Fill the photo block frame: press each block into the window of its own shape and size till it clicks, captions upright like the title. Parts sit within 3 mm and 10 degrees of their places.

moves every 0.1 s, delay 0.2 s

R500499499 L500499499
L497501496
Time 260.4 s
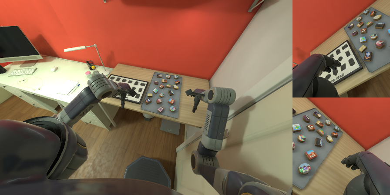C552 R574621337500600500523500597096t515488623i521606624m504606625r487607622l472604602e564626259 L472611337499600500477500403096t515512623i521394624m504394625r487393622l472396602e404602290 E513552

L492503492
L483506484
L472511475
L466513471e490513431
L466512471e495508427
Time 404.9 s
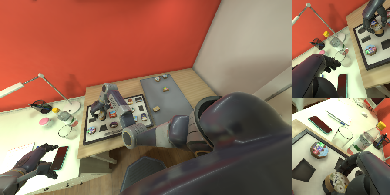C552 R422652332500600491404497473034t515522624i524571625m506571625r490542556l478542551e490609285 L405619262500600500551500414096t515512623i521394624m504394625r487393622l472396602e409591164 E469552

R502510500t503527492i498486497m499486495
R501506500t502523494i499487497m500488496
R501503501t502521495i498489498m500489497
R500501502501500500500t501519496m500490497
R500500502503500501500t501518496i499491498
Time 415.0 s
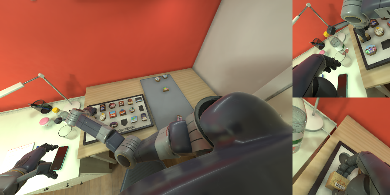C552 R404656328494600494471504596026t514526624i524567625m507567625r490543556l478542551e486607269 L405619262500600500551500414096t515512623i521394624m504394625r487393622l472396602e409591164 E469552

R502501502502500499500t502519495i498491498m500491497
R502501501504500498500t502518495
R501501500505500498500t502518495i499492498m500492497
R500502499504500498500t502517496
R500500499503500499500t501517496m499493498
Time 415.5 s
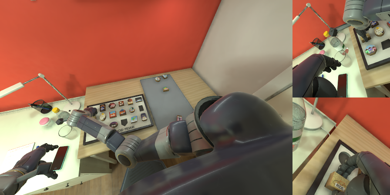C552 R405657328496600496471502596027t514525625i524566625m506567625r490543556l478542551e487608270 L405619262500600500551500414096t515512623i521394624m504394625r487393622l472396602e409591164 E469552

R501500499
Rt501517496
hold
Rt501512497i499494498m500495498
R501501500t500504499i500498499m500498499
R501502499t500499500i500501500m500501500
Rt500498500i500502500m500502500
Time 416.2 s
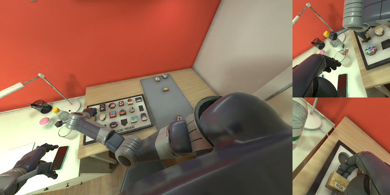C552 R405658328498600502471498596027t515525625i524567626m506567625r490543556l478542551e486608270 L405619262500600500551500414096t515512623i521394624m504394625r487393622l472396602e409591164 E469552

R501500499t500497500i500503500m500503500
R502493499t500495500i500504500m500504500
R502485499499500499500t500495500i500505500m500504500r500498503l500499504
R503484494496500498500t500498500i500503500r500497504l500499503
R504489490493500498500m501501500r500499505l501498505
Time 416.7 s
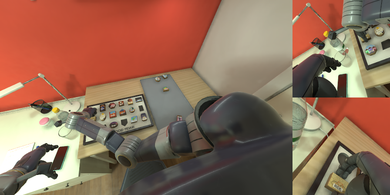C552 R405656328498600502471498596036t514520624i524571625m506571625r490543556l478542551e487608270 L405619262500600500551500414096t515512623i521394624m504394625r487393622l472396602e409591164 E469552

R505495487491500497500t501501500r500499503l500500503
R505499487490500497500l500500503
R503504492494499498500r500500502l500500503
R502508498498500499500t500501500r500500502l500500502
R502512500r500500502
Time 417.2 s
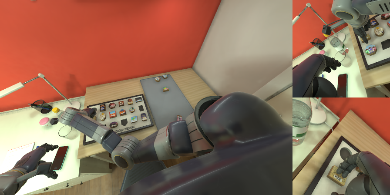C552 R407653322503599487471513595038t515520624i524573625m507573625r490540562l478540557e484605269 L405619262500600500551500414096t515512623i521394624m504394625r487393622l472396602e409591164 E469552

R502517499r500500502l501500501
R503517498r500500502
Rm500504501r500500502
Ri501505502m500505502l500499501
R504515497i501506502m500506502
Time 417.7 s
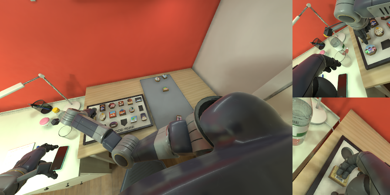C552 R405655323502599489471511595034t515521624i523569624m506569624r490540565l479540559e483605270 L405619262500600500551500414096t515512623i521394624m504394625r487393622l472396602e408591165 E469552

R504513497t500496500i501512502m500511502
R504502497t500495500i501515502m500514502
R505490497497499498500t500496500i501516502m501515502
R509487501499498499500i501513501
R517488501500497500500i501500500m500499500
R532491500500494500500i500494500m500494500e519518487
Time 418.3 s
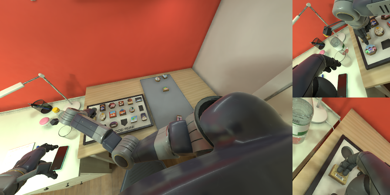C552 R407653322504599487471513595050t515517624i524581626m506582626r490540566l479539560e484605269 L405619262500600500551500414096t515512623i521394624m504394625r487393622l472396602e409591165 E469552

R545493501501491501500
R555497502502490501500i499496499
R561499503501488500500
R564499504501487500500
R565500503502487501500
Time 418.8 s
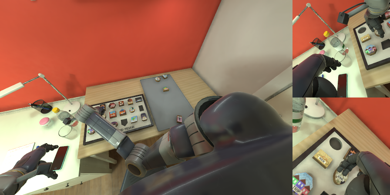C552 R426649323504599490459511590048t515516624i524578626m507578626r490540566l479539560e498617263 L405619262500600500551500414096t515512623i521394624m504394625r487393622l472396602e409591164 E469552

R564501502501487501500
R564500503501487501500
R565500503501488501500
R565501503501488501500
R565501503501487501500
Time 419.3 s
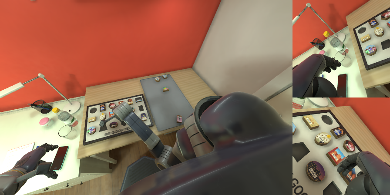C552 R461648325504600494437507578047t515516624i524578625m507578626r490540566l479539560e530631265 L405619262500600500551500414096t515512623i521394624m504394625r487393622l472396602e409591164 E469552

R565501503501487501500e572486501
R564501503500488501500e570478495
R564500503500488501500e563471487
R564500503501487502500e555467481
R564501502501487502500
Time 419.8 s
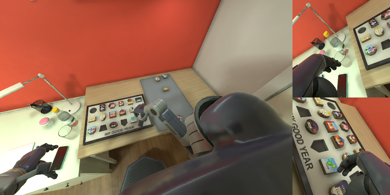C552 R496649327503600498420504560047t515516624i524578625m507578626r490540566l479539560e570625266 L405619262500600500551500414096t515512623i521394624m504394625r487393622l472396602e409591164 E469552

R564501502500488502500
R563501503500488502500
R563501503500487502500
R562503502500487502500
R555506502501488502500
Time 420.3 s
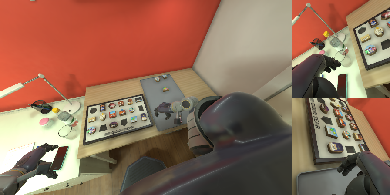C552 R532649329500600500408500540047t515516624i524578625m507578626r490540566l479539560e594607255 L405619262500600500551500414096t515512623i521394624m504394625r487393622l472396602e409591164 E469552

R546509502501490501500
R531511502500493501500
R518511501500496500500
R508507500
hold
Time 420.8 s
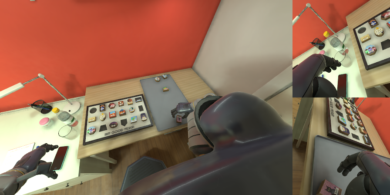C552 R559653331496600501402496521047t515516624i524578625m507578626r490540566l479539560e599600253 L405619262500600500551500414096t515512623i521394624m504394625r487393622l472396602e408591164 E469552

hold
hold
hold
hold
R499500499
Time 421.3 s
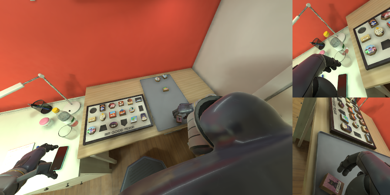C552 R561655331497600501402497520047t515516624i524578625m507578626r490540566l479539560e599600254 L405619262500600500551500414096t515512623i521394624m504394625r487393622l472396602e409591164 E469552

hold
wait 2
R500510498t500504500i500496500m500494499
R500519497
R501514498t500504500i500496500m500494499
R501504499t500504500i500496500m500495500
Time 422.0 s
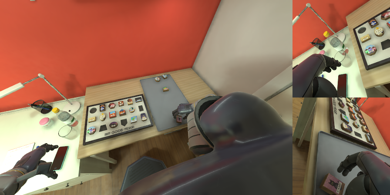C552 R561656331497600501402497520046t515517624i524577625m507577626r490540566l479539560e598601253 L405619262500600500551500414096t515512623i521394624m504394625r487393622l472396602e409591164 E469552

Rt500504500i500496500m500496500
Rt500504500i500496500m500496500
Rt500504500i500496500m500496500
R500498500t500504500i500496500m500496500
R500489499t500499500i500496500m500501500
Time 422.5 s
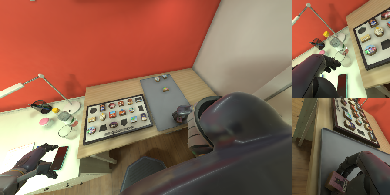C552 R561660330497600501402497520032t515523624i524570625m507569625r490540566l479539560e597602253 L405619262500600500551500414096t515512623i521394624m504394625r487393622l472396602e409591164 E469552

R499480499499501500500t500502499i500501500m500499499
R497478501499504500500t501518495i499494498m499492497r500500499l500500498e498502497
R492480503500509500500t503534488i498487496m499484494r500500497l501500497e490510494
R484485505500518500500t505542481i498480493m499479491e485513489
R476491507499526500500t504540482i498480493r500500497l501501497
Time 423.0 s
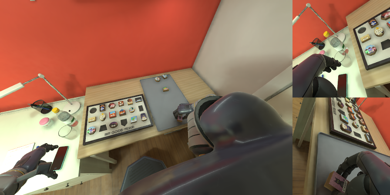C552 R560654330497600500402497521030t515523624i524568625m507568625r490540566l479539560e598602252 L405619262500600500551500414096t515512623i521394624m504394625r487393622l472396602e408591164 E469552

R470496509498532500500r500500497
R466498510498536499500i497480493l500500498
R465499511499538500500r500500497l500500498
R465499511499539500500
R466499511499538500500r500501497l500501498
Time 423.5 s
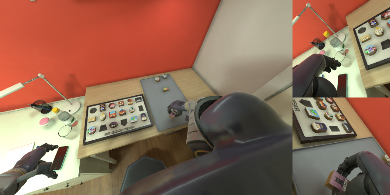C552 R546649335498600499426499567026t515527624i524567625m507567625r490540561l479540555e587610246 L405619262500600500551500414096t515512623i521394624m504394625r487393622l472396602e408591164 E469552

R467499512499538500500
R467499512499538500500
R467499512499538500500t505539482r499501498l500501498
R467499512500539500500
R467499512500539500500
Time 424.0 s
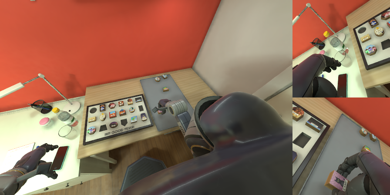C552 R527649341496600499490501600026t515527624i524567625m507567625r490541558l479541553e566624251 L405619262500600500551500414096t515512623i521394624m504394625r487393622l472396602e409591164 E469552

R467500511500539501500m498478490r500502499
R466500511499539501500
R466500510499539501500e435496530
R466501510500538501500
R469504509500534501500
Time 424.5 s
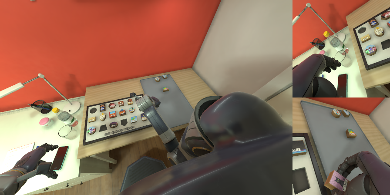C552 R508648347495600501561502580026t516527624i524567625m507567625r490543556l478542551e538631270 L405619262500600500551500414096t515512623i521394624m504394625r487393622l472396602e409591164 E469552

R475506508500529501500
R483507505500520501500
R491507503500511500500
R497505501500505500500
hold
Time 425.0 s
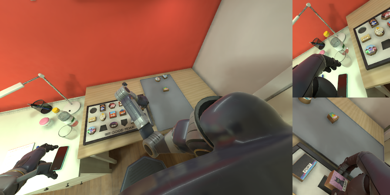C552 R492651352495600504595503532026t516527624i524567625m507567625r490543556l478541551e512625280 L405620262500600500551500414096t515512623i521394624m504394625r487393622l472396602e410591164 E469552

hold
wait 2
R501500501
R502500501
hold
hold
